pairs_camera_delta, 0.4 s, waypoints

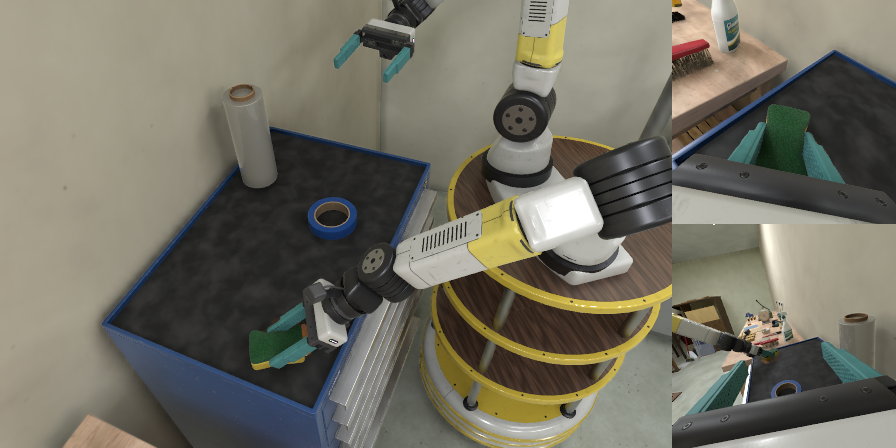R 57 -336 1064, -52 72 -46, -85 -36 38, 110. L -106 219 891, -72 54 43, -14 -72 68, 53. Camera 819, -5 -68 -73

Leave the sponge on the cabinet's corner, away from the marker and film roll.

R: position x=+0 y=+0 z=+0 rotation rx=+0.0 ry=+0.0 rz=+0.1 | L: position x=+31 y=-12 z=+11 rotation rx=-0.1 ry=+0.0 rz=-0.2 grip=-2
